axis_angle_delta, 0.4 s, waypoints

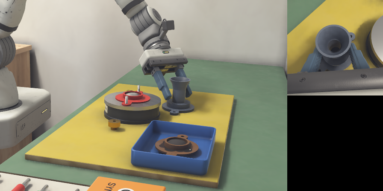R 607 -96 50, 48 -55 -69, -76 -65 0, 51. Camera 694 -1129 325, -16 95 -27, 98 18 4

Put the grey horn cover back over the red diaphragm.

position: 0.2 -0.3 -0.3; rotation: -0.43 -0.79 0.43 0.1; gripper: 1.1
